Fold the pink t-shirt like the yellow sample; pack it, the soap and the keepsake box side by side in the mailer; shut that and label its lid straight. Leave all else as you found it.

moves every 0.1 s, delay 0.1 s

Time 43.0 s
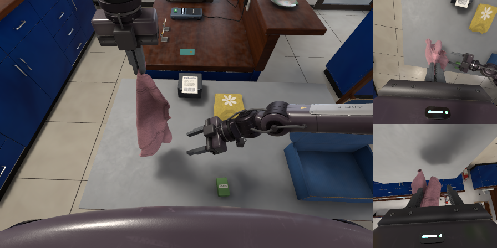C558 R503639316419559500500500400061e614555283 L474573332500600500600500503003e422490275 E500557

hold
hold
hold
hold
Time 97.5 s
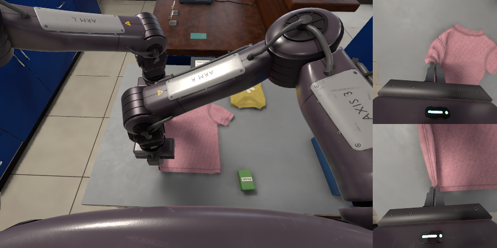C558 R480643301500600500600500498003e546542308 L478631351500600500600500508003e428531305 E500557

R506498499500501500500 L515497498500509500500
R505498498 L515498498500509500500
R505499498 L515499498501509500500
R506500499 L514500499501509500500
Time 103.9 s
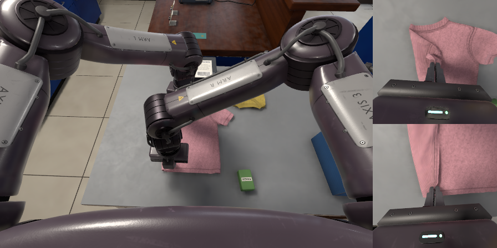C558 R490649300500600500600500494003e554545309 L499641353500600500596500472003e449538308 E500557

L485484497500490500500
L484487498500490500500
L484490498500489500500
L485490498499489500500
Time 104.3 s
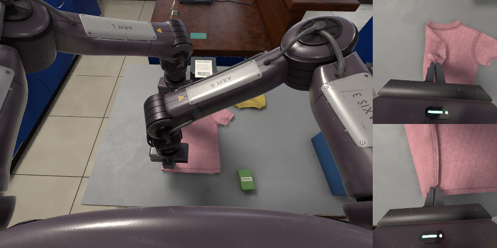C558 R490649300500600500600500494003e554545309 L493634352500600500599500487003e441534308 E500557

L485489497499489500500
L484489497500489501500
L483492497500489501500
L484494498500489500500
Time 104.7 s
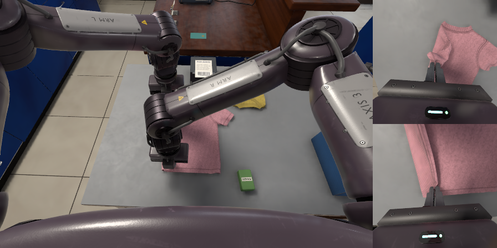C558 R490649300500600500600500494003e554545309 L486631352500600500600500502003e434532306 E500557

L483499498500490500500
L482503498500490500500
L482506498500489500500
L482507498500489500500
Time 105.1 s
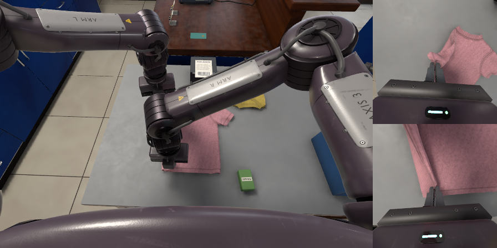C558 R490649300500600500600500494003e554545309 L479630352500600500598500518003e427533305 E500557

L482507498500489500500
L482508498500490501500
L482511499500490501500
L482514499500490500500
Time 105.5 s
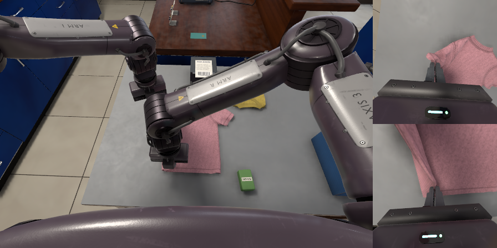C558 R490649300500600500600500494003e554545309 L471634351500600500594500533003e421535304 E500557

L484516500500492500500
L486517500501494500500
L491513499501496500500
L494508499500497500500
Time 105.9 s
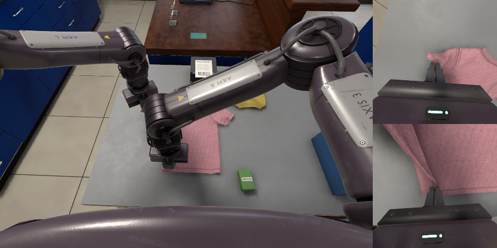C558 R490649300500600500600500494003e554545309 L463642351500600500589500546003e417539303 E500557

L497504499
L500501499
hold
hold
hold
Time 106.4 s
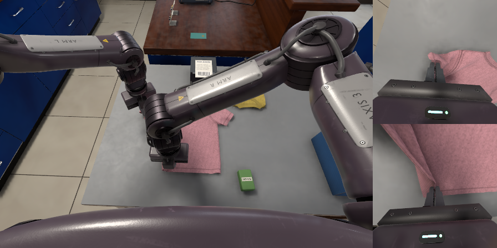C558 R490649300500600500600500495003e554545309 L461644352500600500588500547003e416541303 E500557

hold
hold
L502499499
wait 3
L504499499
L509498500500501500500
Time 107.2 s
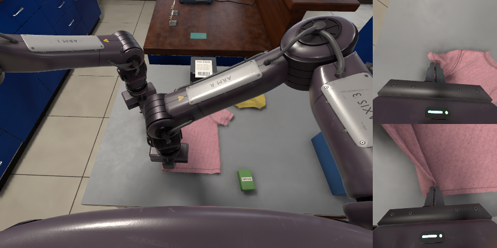C558 R490649300500600500600500495003e554545309 L462644352500600500588500547003e416541303 E500557

L514498500500502500500
L518498500500503500500e516498506
L520498500501505500500
L520498501501507500500
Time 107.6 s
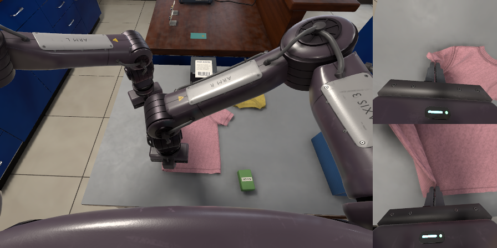C558 R490649300500600500600500495003e554545309 L467643352500600499589500545003e420541304 E500557

L518499500500508500500
L516499500500508500500
L516499499500509500500
L516499500500509500500
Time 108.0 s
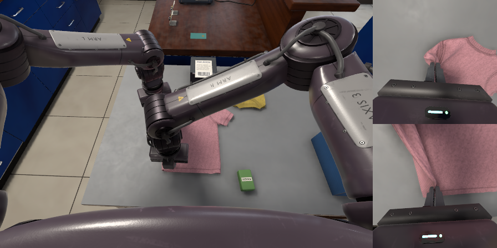C558 R490649300500600500600500494003e554545309 L476643353500600500595500532003e426540306 E500557

L516499500500509500500
L516500499500509500500
L515500499500509500500
L515499499500509500500
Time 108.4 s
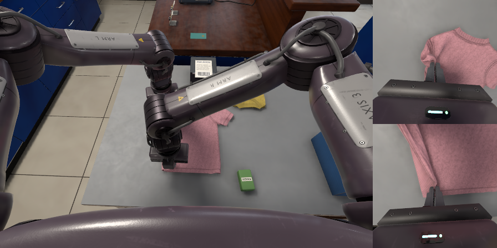C558 R490649300500600500600500494003e554545309 L483643353500600500598500519003e432540308 E500557

L515499500501509500500
L514499500501509500500
L514500498500509500500
L513500498500508500500
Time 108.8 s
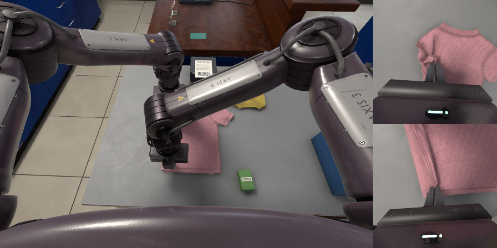C558 R490649300500600500600500495003e554545309 L489643353500600500600500505003e438540308 E500557

L512501499500508500500
L512501499500509500500
L512500498500509500500
L512500498500509500500
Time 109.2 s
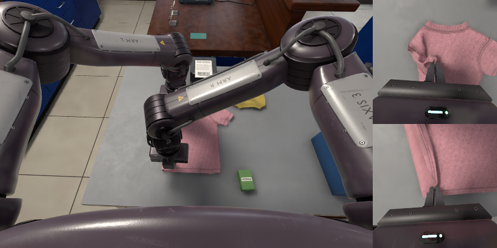C558 R490649300500600500600500494003e554545309 L494644353500600500600500492003e443541309 E500557

L512500499501509500500
L512501498501509500500
L512502498500509500500
L513504498500509500500
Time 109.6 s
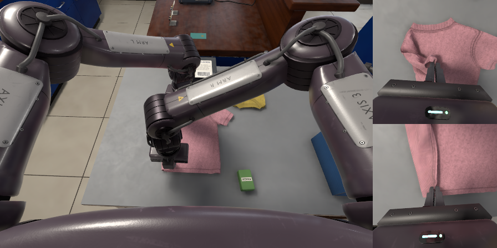C558 R490649300500600500600500494003e554545309 L499644353500600500598500480002e448541309 E500557

L512506498500508500500
L510506498500506500500
L507505498500505500500
L505504498500504500500
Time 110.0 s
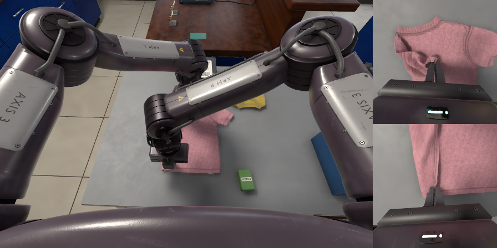C558 R490649300500600500600500494003e554545309 L504647353500600500595500468002e453542309 E500557

hold
hold
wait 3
L499499498
hold
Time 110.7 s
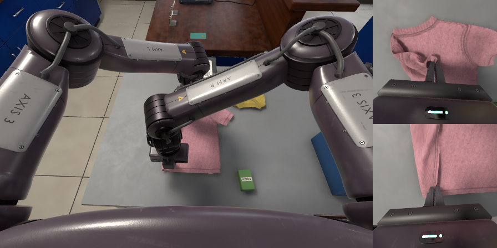C558 R490649300500600500600500494003e554545309 L505648352500600500594500465002e455543308 E500557

hold
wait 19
R502499499500500500510
R504499499500500500521
R505500499
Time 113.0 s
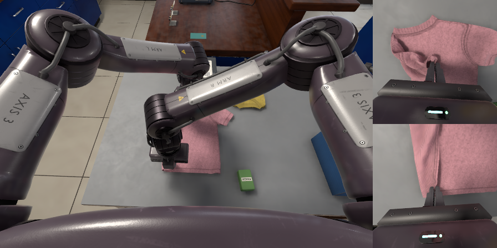C558 R490649300500600500600500494003e554545309 L505648352500600500594500465002e454543309 E500557

R505500499
hold
hold
R500499499
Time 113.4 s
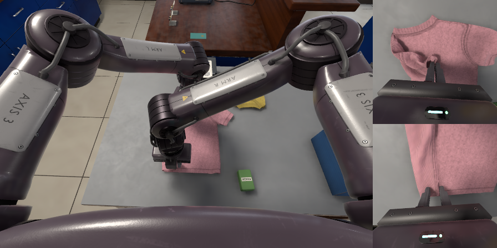C558 R492649300500600500600500494024e556545309 L505648352500600500594500465002e454543309 E500557

hold
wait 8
R506499499
R512497499
R518491501
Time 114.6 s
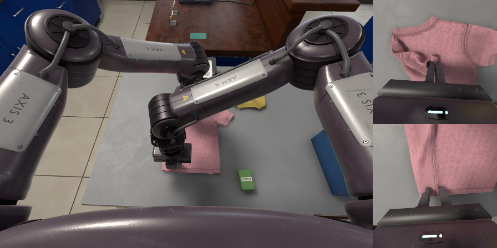C558 R493649300500600500600500495024e557545309 L505648352500600500594500465002e455543309 E500557

R521484502500500500503
R523478505
R524475509500502500500e529480494
R527479514500504500500
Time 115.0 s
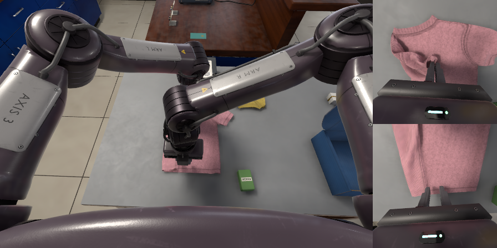C558 R500644301500600500600500494024e566540308 L505648352500600500594500465002e454543308 E500557

R530486519500506500500 L499499499
R532489522500507500500
R532489523500507500500
R532489522500507499503
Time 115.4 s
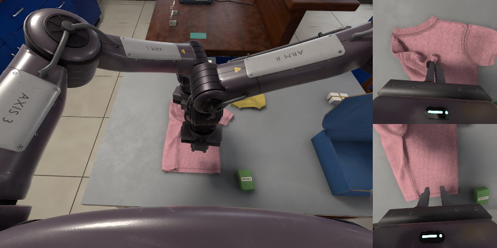C558 R514635310499600500599501486027e581534304 L505648352500600500594500465002e454543309 E500557

R531489521500507499500
R530489522500507500500
R531489522500507500504e519494488
R532489522500507500500e517493488
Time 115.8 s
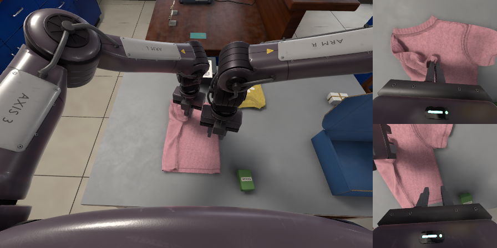C558 R527631319500600500597500477030e593532298 L505648352500600500594500465002e454543309 E500557

R530489522500507500500
R527490520500506499500
R524491516501505499500
R517493512501504500500
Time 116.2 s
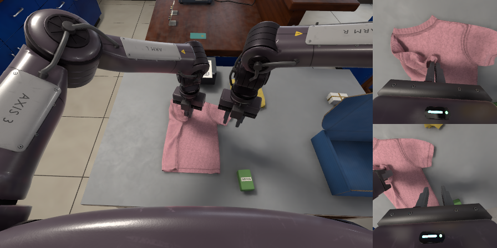C558 R540627329499600500594500467031e600530293 L505648352500600500594500465002e454543309 E500557

R511495508500503500500
R506497504
hold
hold
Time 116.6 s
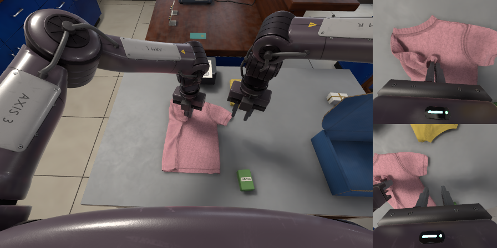C558 R548624334499600500592500462031e602529291 L505648352500600500594500465002e454543309 E500557

hold
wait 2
R497499498
hold
hold
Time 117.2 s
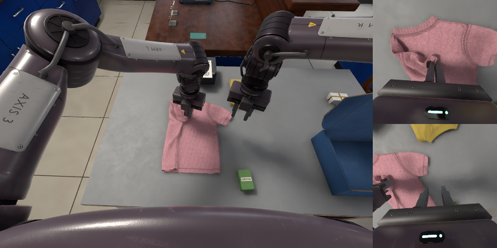C558 R547624334500600500592500462031e602529291 L505648352500600500594500465002e454543308 E500557

hold
L498497499
L496494499500499500500
L494490498
L492487498500498500500
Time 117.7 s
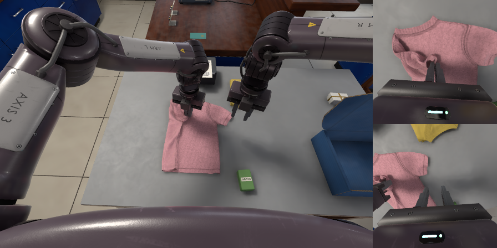C558 R547624334500600500592500462031e602529291 L504647352500600500594500466002e453542308 E500557

L490484499
L490483499500498500500
L492486498500500500500
L496490497500502500500
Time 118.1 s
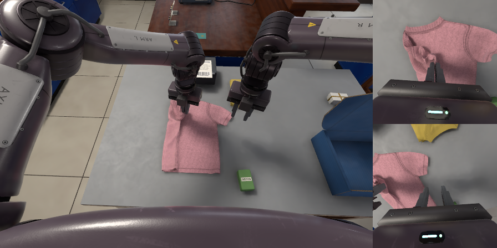C558 R547624334500600500592500462031e602529291 L501641352500600500595500469002e449538308 E500557

L499495497500504500500e503495499
L502499497500506500500
L503502497500507500500
L503503497500507500500
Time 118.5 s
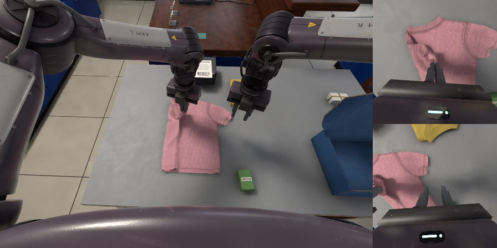C558 R548624334500600500592500462031e602529291 L500638352500600500593500464002e448535308 E500557

L505505497500507500500
R499499499 L507507497500507499500
L509509497500507499500
L509511497501506500500
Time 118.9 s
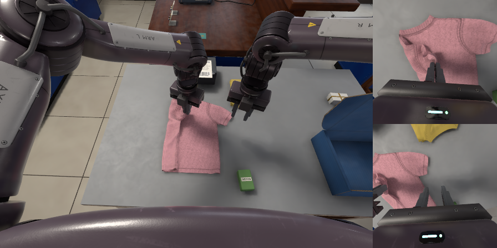C558 R548624334500600500592500462031e602529291 L503641351500600500589500454002e451536308 E500557

L507512497501504500500
L505511498500502500500
L503509499
L502507499
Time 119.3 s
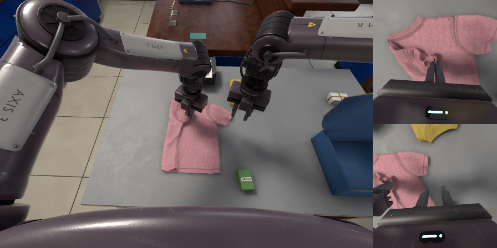C558 R547624334500600500592500462031e602529291 L506646350500600500585500448002e455540308 E500557

hold
L499500499
hold
hold
hold
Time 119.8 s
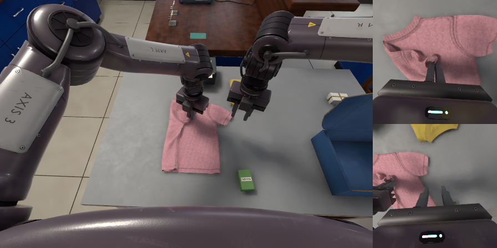C558 R547624334500600500592500462031e602529291 L507648350500600500585500448002e456541308 E500557

hold
hold
L498499499
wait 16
L501500498500501500510
L502500497500501500523
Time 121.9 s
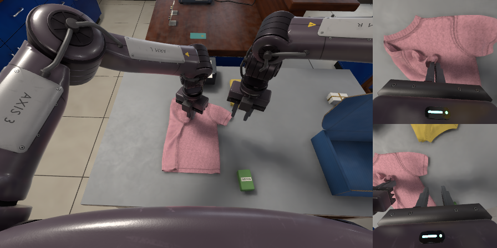C558 R547624334500600500592500462031e602529291 L507648350500600500585500448002e456541308 E500557

L503500496
L503500496
hold
hold
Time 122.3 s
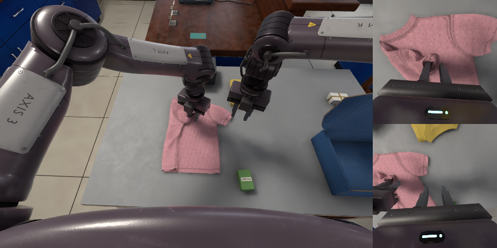C558 R547624334500600500592500462031e602529291 L509649349500600500585500447026e457542308 E500557

hold
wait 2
L503500496
L508500494
L512498491
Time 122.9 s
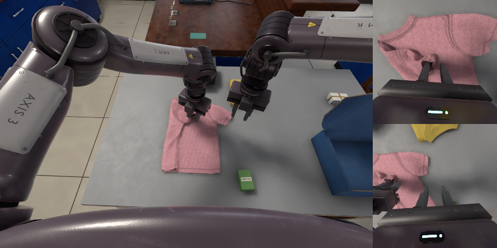C558 R548624334500600500592500462031e602529291 L510649348500600500585500447025e457542308 E500557

L514494490
L511485491
L505477495500499500500
L498478499500497500500
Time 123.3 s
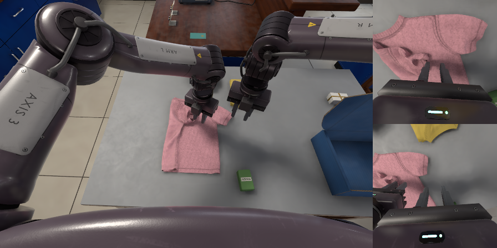C558 R547624334500600500592500462031e602529291 L515644345500600500585500447025e460540307 E500557

L491484504500494500500
L486490508500491500500
L484493510500490499500
L482494511500490500500
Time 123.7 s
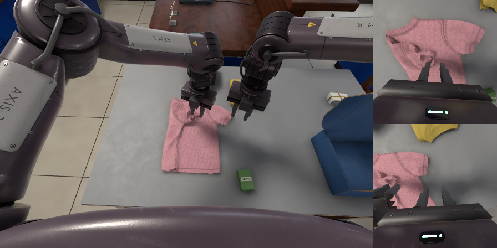C558 R547624334500600500592500462031e602529291 L512638348500600500590500456025e457537307 E500557

L482495511500490500500
L483495510500489500500
L483495510500489500500
L482495511500490500500
